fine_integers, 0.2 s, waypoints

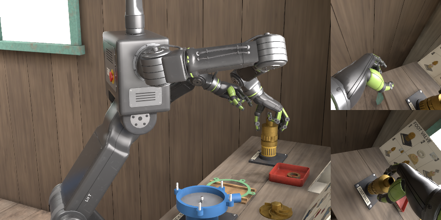R 477 -99 123, 0 2 -100, 95 -31 0, 63, tips 15 7 124, 24 85 125, 6 86 125, -10 41 62, -22 39 56. L 482 106 151, 44 -57 -69, -80 -60 -2, 32, tips 15 -14 124, 15 -80 125, 6 -44 74, -10 -40 66, -22 -39 60. Base. Camera -317 -1534 641, 26 93 -27, 96 -28 -2
47715,-9883,12282,-25335,-18389,-197,6312,1503,746,12434,2397,8547,12514,598,8570,12480,-995,4071,6189,-2153,3941,5595,48180,10605,15088,23391,-11755,10066,3215,1516,-1445,12439,1503,-7968,12539,637,-4352,7415,-1001,-4042,6613,-2152,-3878,5972,0,0,0

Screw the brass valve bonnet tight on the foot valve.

47612,-9892,12379,-20243,-23891,-257,6245,1501,808,12434,2361,8531,12515,596,8553,12481,-995,4071,6389,-2153,3941,5795,48207,10602,15030,23407,-11754,10051,3256,1523,-1456,12441,1471,-8030,12531,638,-4354,7426,-1004,-4043,6556,-2129,-3875,5982,1,0,1
